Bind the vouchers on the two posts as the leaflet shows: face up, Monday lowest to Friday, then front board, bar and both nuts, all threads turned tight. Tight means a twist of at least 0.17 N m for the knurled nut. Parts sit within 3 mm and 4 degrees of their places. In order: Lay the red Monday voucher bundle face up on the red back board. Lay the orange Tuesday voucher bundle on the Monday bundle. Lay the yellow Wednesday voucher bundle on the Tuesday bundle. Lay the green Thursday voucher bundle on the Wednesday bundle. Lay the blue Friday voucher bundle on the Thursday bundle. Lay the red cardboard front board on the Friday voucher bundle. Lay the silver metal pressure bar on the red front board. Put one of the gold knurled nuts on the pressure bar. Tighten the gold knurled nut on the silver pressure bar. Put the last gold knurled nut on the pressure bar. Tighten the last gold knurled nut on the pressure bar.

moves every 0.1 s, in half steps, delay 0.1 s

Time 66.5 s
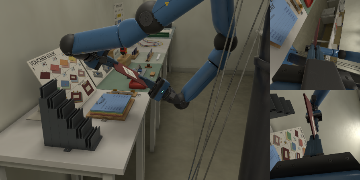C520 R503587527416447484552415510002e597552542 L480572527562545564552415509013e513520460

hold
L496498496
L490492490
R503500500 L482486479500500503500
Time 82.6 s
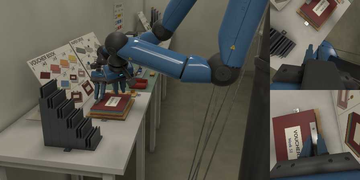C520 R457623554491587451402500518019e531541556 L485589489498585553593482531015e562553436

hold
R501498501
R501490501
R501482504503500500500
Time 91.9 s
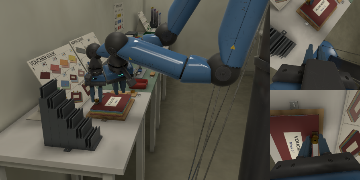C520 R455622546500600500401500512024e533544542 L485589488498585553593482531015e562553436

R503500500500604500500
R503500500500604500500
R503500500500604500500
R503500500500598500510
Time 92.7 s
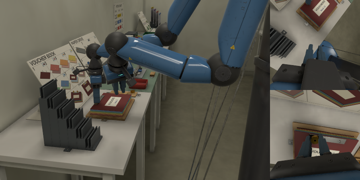C520 R455622546500600500485500599026e533544542 L485589489498585553593482531015e562553436

hold
hold
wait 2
R500500500500454500500
R500500500500408500500
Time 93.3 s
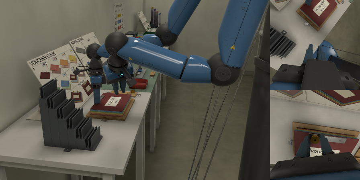C520 R456622546500600500485500599032e533544542 L485589489498585553593482531015e562553436

R500498500500392500500
R500498500501390499500
R500500500501390499500
R500500500500390500500
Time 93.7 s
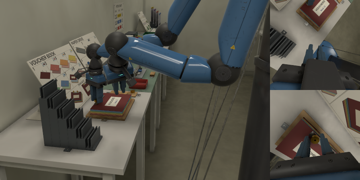C520 R456622546500600501421500561032e533544542 L485589489498585553593482531015e562553436

R500500500500390500500
R500500500500390500500
R500498500499390499500
R500498500499390499500
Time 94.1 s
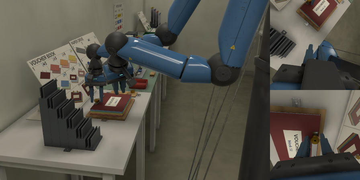C520 R455623546500600501401500483032e533544542 L485589489498585553593482531015e562553436

R500500500500390500500
R500500500500390500500
R500500500500390500500
R500498500500392500500
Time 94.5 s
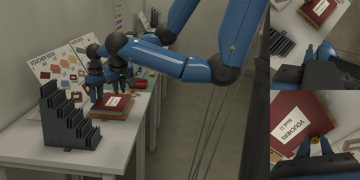C520 R455622546500600500447500415032e533544542 L485589489498585553593482531015e562553436

R500498500500392500500
R500500500500390500500
R500500500500390500500
R500500500500390500500
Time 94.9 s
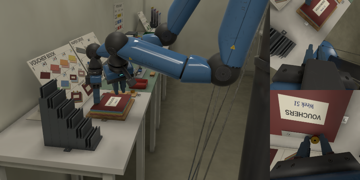C520 R455622546500600500526500404032e533544542 L485589489498585553593482531015e562553436

R500498500500390500500
R500498500500390500500
R500500500501390501500
R500500500501390501500
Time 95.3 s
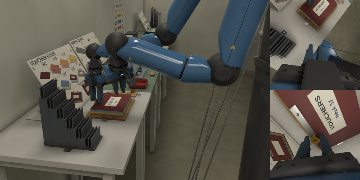C520 R455622546500600500589500455032e533544542 L485589489498585553593482531015e562553436

R500500500500390500500
R500500500500390500500
R500500500500390500500
R500498500500392500500
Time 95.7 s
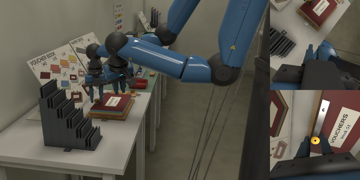C520 R455622546500600500593500536032e533544542 L485589489498585553593482531015e562553436

R500498500500390500500
R500500500500398500484
R500500500500432500500
R500498500500478500500
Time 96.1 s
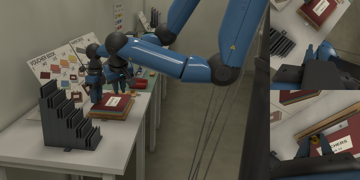C520 R455622546500600500539500592032e533544542 L485589489498585553593482531015e562553436

R500498500500538500500
R501500499500586500500
R501500499500606500500
R501500499500608500500
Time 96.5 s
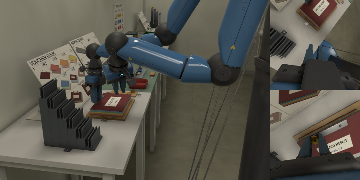C520 R455622546500600500557500582023e533544542 L485589489498585553593482531015e562553436

R501500499500610500500
R500500497500610500490
R500500497500610500500
R499500499500610500500
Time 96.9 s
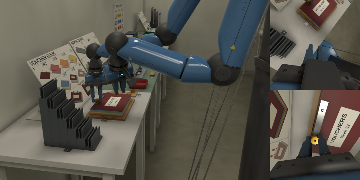C520 R455622546500600500599500513023e533544542 L485589489498585553593482531015e562553436

R499500499500608500500
R499500499500610500500
R499500499500610500500
R499500499500610500500
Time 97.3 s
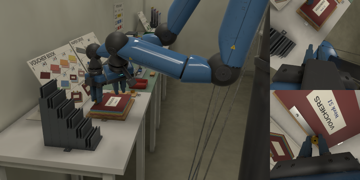C520 R456622546500600500577500436023e533544542 L486589489498585553593482531015e562553436

R497500500501610501500
R497500500501610501500
R497500500501610501500
R497502500500610500500
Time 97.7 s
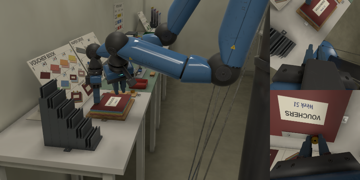C520 R456622546500600500504500400023e533544542 L486589489498585553593482531015e562553436

R497502500500610500500
R497502500501610501500
R497502500501610501500
R499502501500610500500
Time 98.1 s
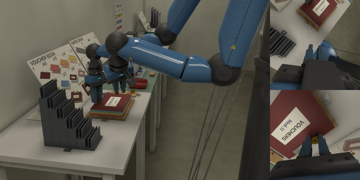C520 R456622546500600500429500430023e533544542 L486589489498585553593482531015e562553436

R499502501500610500500
R499502501501610501500
R499502501501610501500
R499502501501610501500
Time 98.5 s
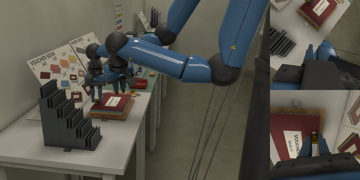C520 R455622546500600500400500506023e533544542 L486589488498585553593482531015e562553436

R499502501501610501500
R499502501501610501500
R499502501501610501500
R500502500501602501510
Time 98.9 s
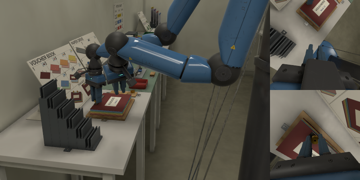C520 R455622546500600500437500578023e532544542 L486589489498585553593482531015e562553436

R500502500501568501500
R500502500500530500500
hold
R499498501501502501500
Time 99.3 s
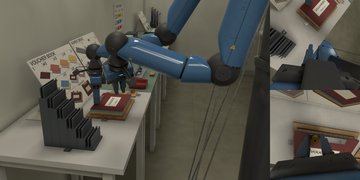C520 R455623546500600500484500599033e532544542 L485589489498585553593482531015e562553436

hold
hold
hold
hold
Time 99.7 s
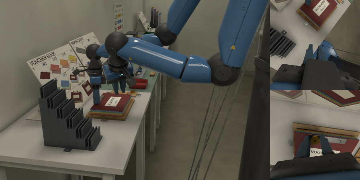C520 R455623546500600500485500599033e533544542 L485589489498585553593482531015e562553436

R500500500500452500500
R500500500500406500500
R500500500500392500500
R503498500500390500500
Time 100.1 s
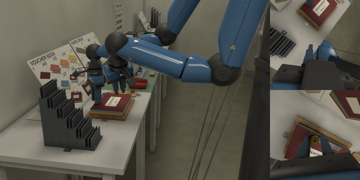C520 R455623546499600500444499583033e533544542 L485589489498585553593482531015e562553436

R501498501501390499500
R500500500501390499500
R500500500499390499500
R500498500499390499500
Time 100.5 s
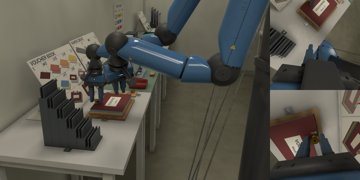C520 R455623546500600501401500514033e533544542 L485589489498585553593482531015e562553436

R500498500500390500500
R500498500500390500500
R501500499500390500500
R500500500500388500500
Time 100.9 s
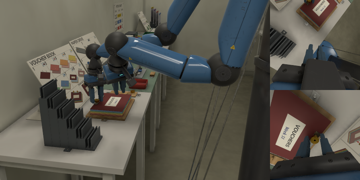C520 R455623546500600500423500436033e533544542 L485589489498585553593482531015e562553436

R500500500500390500500
R500498500500390500500
R500498500500390500500
R500500500500390500500
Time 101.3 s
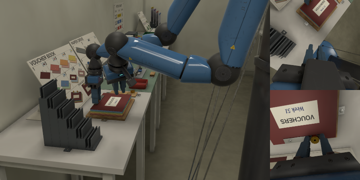C520 R455622546500600500497500400033e533544542 L485589489498585553593482531015e562553436

R500500500500390500500
R500500500501390499500
R500498500501390499500
R501498499500390500500
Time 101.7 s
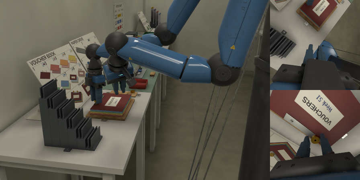C520 R455623546500600500572500431033e532544542 L485589489498585553593482531015e562553436

R500498500500390500500
R501500501500388500500
R500500500500390500500
R500500500500390500500
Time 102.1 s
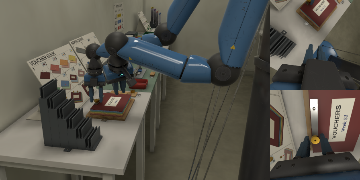C520 R455623546500600500600500507033e532544542 L485589489498585553593482531015e562553436

R500498500500390500500
R500498500500398500483
R500500500500432500500
R500500500500476500500
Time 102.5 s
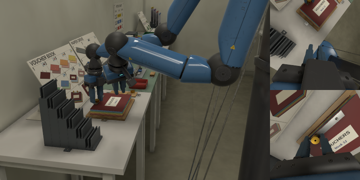C520 R455622546500600500567500575033e533544542 L485589489498585553593482531015e562553436

R500500500500536500500
R500498500500586500500
R500500500500608500500
R500500500500610500500
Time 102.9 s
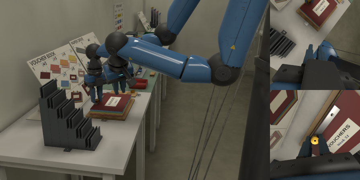C520 R455623546500600500589500546023e532544542 L485589489498585553593482531015e562553436

R500500500500610500490
R499500499501612501500
R499500499501610501500
R499500499499610501500
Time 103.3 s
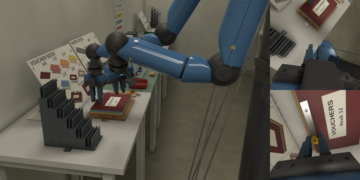C520 R455623546500600501593500464023e532544542 L486589489498585553593482531015e562553436

R499500499499610501500
R499500499500610500500
R497500500500610500500
R497500500501610501500
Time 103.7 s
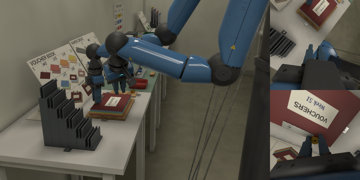C520 R456623546500600500536500407023e533544542 L486589489498585553593482531015e562553436

R497500500501610501500
R497500500499610501500
R499500501499610501500
R500500500500612500500
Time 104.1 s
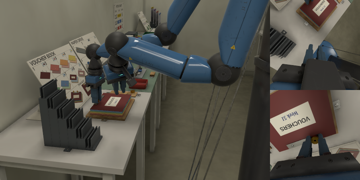C520 R455623546500600500455500411023e533544542 L486589489498585553593482531015e562553436

R500500500500612500500
R500500500501610501500
R499500501500610500500
R500500500500610500500
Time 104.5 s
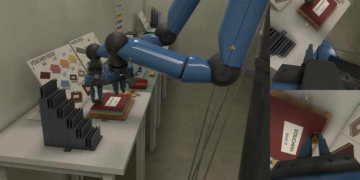C520 R455623546500600500404500474023e533544542 L485589489498585553593482531015e562553436

R500500500500610500500
R500500500500610500500
R500500500500610500500
R500500500500610500500
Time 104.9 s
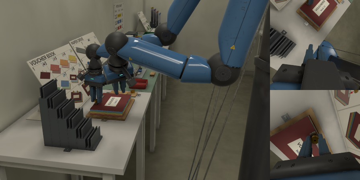C520 R455623546500600500416500554023e533544542 L485589489498585553593482531015e562553436

R500500500500610500500
R500500500500604500510
R500500500500570500500
R500500500500530500500
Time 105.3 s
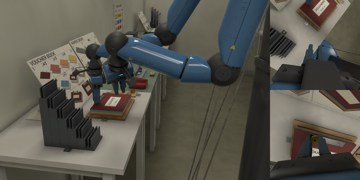C520 R455623546500600500478500597023e532544542 L485589489498585553593482531015e562553436

R500500500500508500500
hold
hold
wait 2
R500500500500454500500
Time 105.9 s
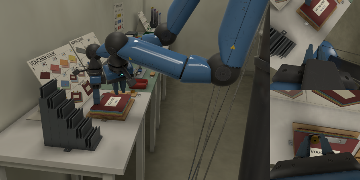C520 R455623546500600500485500599033e532544542 L485589489498585553593482531015e562553436

R500500500500408500500
R500498500500392500500
R500498500500390500500
R501500501500390500500
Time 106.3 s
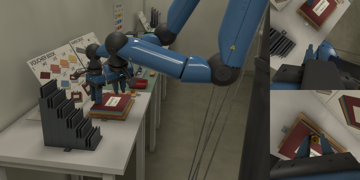C520 R455623546500600500428500569033e532544542 L485589489498585553593482531015e562553436

R501500501500390500500
R500498500500390500500
R500498500500390500500
R501500499500388500500
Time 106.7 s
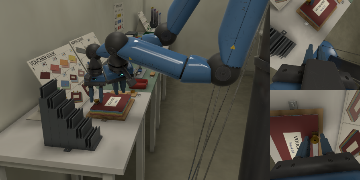C520 R455623546500600500400500493033e533544542 L485589489498585553593482531015e562553436

R501500499500390500500
R500500500500390500500
R500500500500390500500
R500498500500390500500
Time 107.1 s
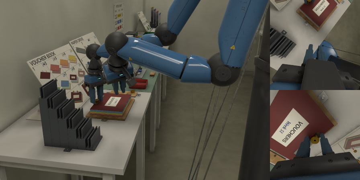C520 R455623546500600500439500421033e533544542 L485589489498585553593482531015e562553436

R500498500501390499500
R501500501501390499500
R500500500500390500500
R500498500500390500500
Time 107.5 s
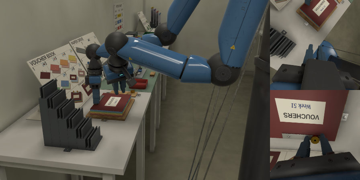C520 R455623546500600500518500402033e533544542 L485589489498585553593482531015e562553436

R500498500500390500500
R501500499500390500500
R500500500500390500500
R500498500500390500500
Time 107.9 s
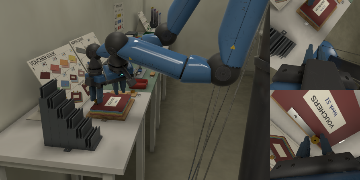C520 R455623546500600500585500447033e533544542 L485589489498585553593482531015e562553436

R500498500500390500500
R500500500500390500500
R500500500500390500500
R500498500500390500500
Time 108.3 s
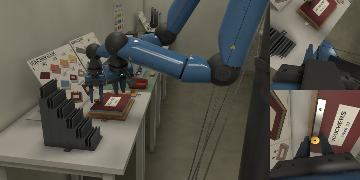C520 R455623546500600500596500527033e533544542 L485589489498585553593482531015e562553436

R500498500500396500483
R500500500500432500500
R501500501501478501500
R500498500501538501500
